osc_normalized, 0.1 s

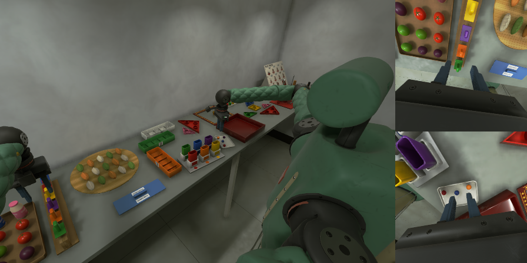R 531 -478 906, 0 1 -100, 71 -70 -1, 26. L 869 351 1003, 0 0 -100, -37 -93 0, 46. Base. Camera 227 491 1515, 36 -76 -54, -90 -44 2

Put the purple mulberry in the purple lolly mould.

[-0.035, -0.082, -0.092, 0.000, 0.000, 0.000, 0.53, 0.000, 0.000, 0.000, 0.000, 0.000, 0.000, 0.16, 0.000, 0.000, 0.000]
